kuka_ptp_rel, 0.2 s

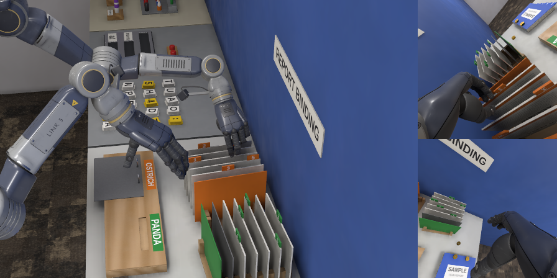R joints 43 72 -57 101 49 -97 39, 539 -203 1318, 0 0 -100, 100 0 0, 96, tips 15 -12 123, 21 106 124, 4 106 125, -13 107 122, -28 104 102. L joints 20 53 -21 33 59 -69 -91, 668 219 1058, 22 -3 -98, -36 93 -11, 12, tips 15 -33 125, 24 -60 126, 7 -60 125, -10 -40 66, -21 -39 60. Torso joints 833. Base. Camera 779 -1235 2135, -10 81 -58, 99 12 0

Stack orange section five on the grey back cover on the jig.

L: PTP_REL {A1 -0.12, A2 0.04, A3 0.23, A4 -0.59, A5 0.36, A6 0.38, A7 -1.19}
L: GRIP(11.8)
